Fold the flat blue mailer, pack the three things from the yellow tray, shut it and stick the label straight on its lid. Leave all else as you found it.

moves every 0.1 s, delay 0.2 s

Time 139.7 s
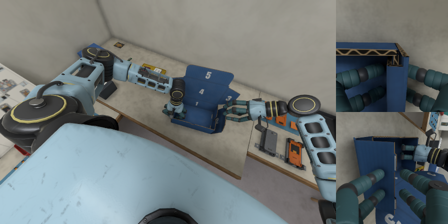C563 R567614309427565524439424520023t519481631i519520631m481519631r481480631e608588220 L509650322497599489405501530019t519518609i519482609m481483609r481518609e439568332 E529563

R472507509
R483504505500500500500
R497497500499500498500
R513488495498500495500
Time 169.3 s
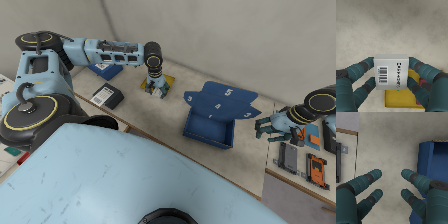C563 R600613282497599488405500531029t519477631i519522631m481523631r481477631e620565214 L488621339500600502407500537044t519529631i519469631m481469631r481530631e413553324 E529563

L547499444e554507522
L552499449
L558499455499499500500
L562499460
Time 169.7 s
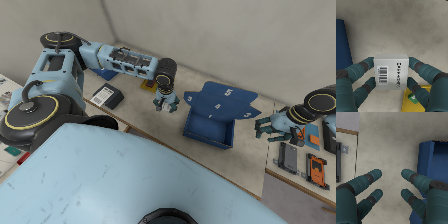C563 R600613282497599488405501531029t519477631i519522631m481523631r481477631e619566214 L500621318500600501406499534044t519529631i519469631m481469631r481529631e426555330 E529563

L564499463
L564500465
L559507468e567508489
L551517473
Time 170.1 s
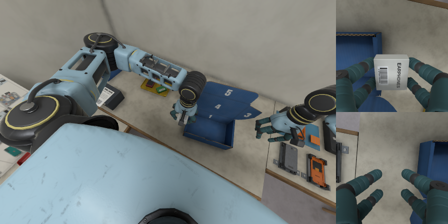C563 R600613282497599488405501531029t519477631i519522631m481523631r481477631e619565214 L520620304499600501406498533044t519529631i519469631m481469631r481529631e451559334 E529563

L534529482
L518538490
L506540495
L501537498
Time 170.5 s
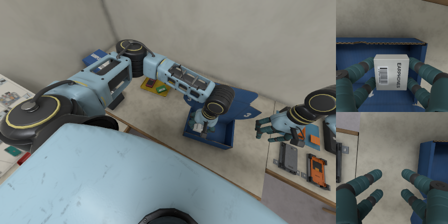C563 R599613282497599488405500531029t519477631i519522631m481523631r481477631e619565214 L537624296498600501406498533044t519529631i519469631m481469631r481529631e471562330 E529563

L499531500
L499525499
L499520499
L499516499t500492498i500513497m500513497r500488497
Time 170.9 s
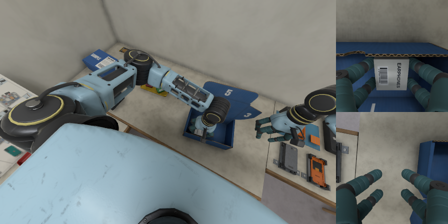C563 R600613282497599488405500531029t519477631i519522631m481523631r481477631e619565214 L540638294499600500406499533044t519529631i519469631m481469631r481529631e473568327 E529563

L499510500t500497499i500504499m500504499r500496499
Lt500501500i500499500m500499500r500501500
Lt500503500i500497500m500497500r500503500
Lt500504500i500496500m500496500r500504500
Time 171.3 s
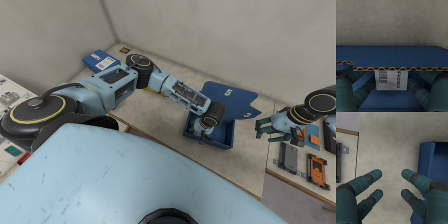C563 R600613282497599488405500531029t519477631i519522631m481523631r481477631e619565214 L540644294499600500406499533045t519530631i519469631m481469631r481530631e473571326 E529563

hold
Lt500503500i500498500m500498500r500503500
hold
hold
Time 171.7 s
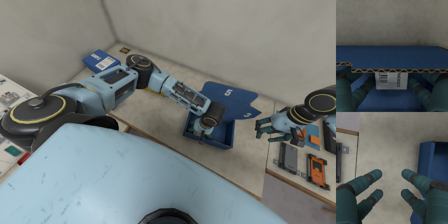C563 R600613282497599488405500531029t519477631i519522631m481523631r481477631e619565214 L540644294499600501406499533052t519533631i519465631m481466631r481533631e473571326 E529563

hold
hold
hold
L498500500
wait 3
L499492500
L499482500
L499468500e499484506
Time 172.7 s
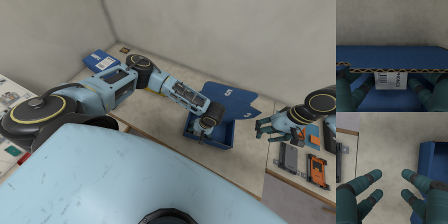C563 R600613282497599488405500531029t519477631i519522631m481523631r481477631e619565214 L540644294499600501406499533055t519535631i519464631m481465631r481535631e473571326 E529563

L497457500e498479508
L490451504e490476511
L479452509t500501500m500499500r500501500e479477513
L462465518e461481515
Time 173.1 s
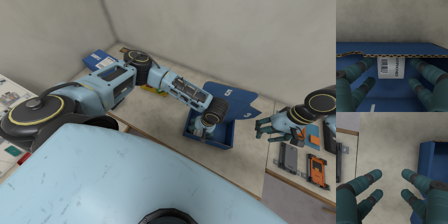C563 R600613282497599488405500531029t519477631i519522631m481523631r481477631e619565214 L540636294500600501406500533055t519535631i519464631m481465631r481535631e473567328 E529563

L447480525t500502500i500499500r500502500e444487514
L437491531m500499500e432490510
L434495533i500498500m500498500e426490504
L435497536e423489497
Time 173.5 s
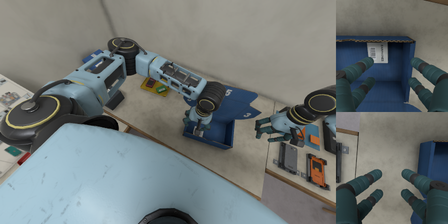C563 R599613282496599488405500531029t519477631i519522631m481523631r481477631e619565214 L529623300500600501406500533056t519536631i519464631m481464631r481536631e461561333 E529563

L437498540t500501500r500501500e425487490
L443499548
L450501557t500501500i500499500m500499500r500502500
L458502566500501501500
